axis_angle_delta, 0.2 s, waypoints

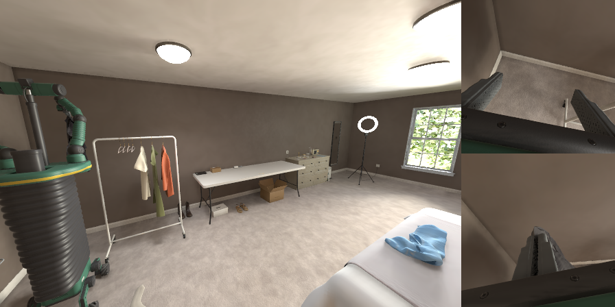R 572 -30 1074, 82 9 -56, 12 -99 0, 4. L 453 217 363, 71 0 -71, 0 -100 0, 109. Base. Camera -1811 -792 916, 87 -46 -17, -47 -88 -2

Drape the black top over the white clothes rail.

right position: 0.0 0.0 0.0; rotation: -0.05 -0.85 -0.52 0.2; gripper: 0.4
left position: 0.1 0.0 0.0
base: 0.0 0.0 0.0
